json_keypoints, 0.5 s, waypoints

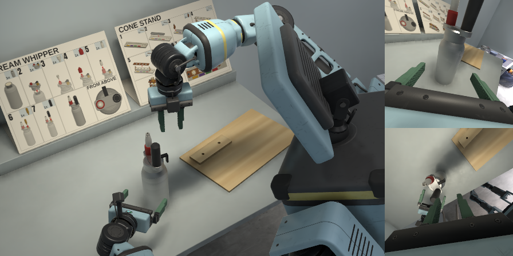R 529 -66 314, 1 1 -100, -80 -60 -1, 39. L 574 41 109, 7 -97 -24, -100 -8 0, 110. Base. Camera 24 937 1227, 31 -71 -64, -92 -39 -2
{"right": {"points": [527.5, -67.3, 433.9, 552.2, -48.8, 314.3, 505.1, -83.8, 313.5]}, "left": {"points": [565.2, 157.1, 138.0, 509.4, 35.9, 109.5, 639.0, 46.0, 109.2]}, "base": [0.0, 0.0, 0.000]}

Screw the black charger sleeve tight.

{"right": {"points": [516.7, -81.3, 437.1, 541.0, -63.1, 317.3, 493.7, -98.0, 316.9]}, "left": {"points": [565.8, 158.9, 138.7, 510.0, 37.7, 109.8, 639.6, 47.7, 110.1]}, "base": [-0.1, -0.2, 0.000]}
